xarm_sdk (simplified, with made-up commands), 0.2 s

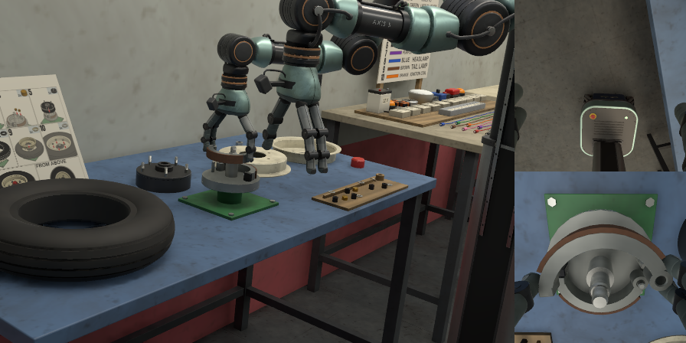R 497 -357 137, -1 0 -100, 40 -92 -1, 102, tips 0 -60 146, 12 60 147, -12 59 147. L 639 92 256, 0 0 -100, 0 -100 0, 126, tips 0 75 145, 12 -74 147, -12 -74 147. Base. Camera 1284 995 528, -52 -81 -27, -85 52 9
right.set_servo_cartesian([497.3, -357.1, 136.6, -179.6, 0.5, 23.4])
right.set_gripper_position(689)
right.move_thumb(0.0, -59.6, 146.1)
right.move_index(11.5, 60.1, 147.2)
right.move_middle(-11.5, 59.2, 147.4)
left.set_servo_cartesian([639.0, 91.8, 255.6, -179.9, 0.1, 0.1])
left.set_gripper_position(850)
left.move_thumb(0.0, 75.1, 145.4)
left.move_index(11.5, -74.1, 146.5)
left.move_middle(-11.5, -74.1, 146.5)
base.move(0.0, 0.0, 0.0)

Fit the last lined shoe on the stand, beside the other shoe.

right.set_servo_cartesian([499.4, -353.6, 127.1, -179.7, 0.1, 19.8])
right.set_gripper_position(588)
right.move_thumb(0.0, -36.8, 146.6)
right.move_index(11.5, 40.6, 148.4)
right.move_middle(-11.5, 42.6, 148.7)
left.set_servo_cartesian([638.6, 91.4, 255.8, -179.8, 0.2, 0.1])
base.move(-0.1, 0.1, 0.0)
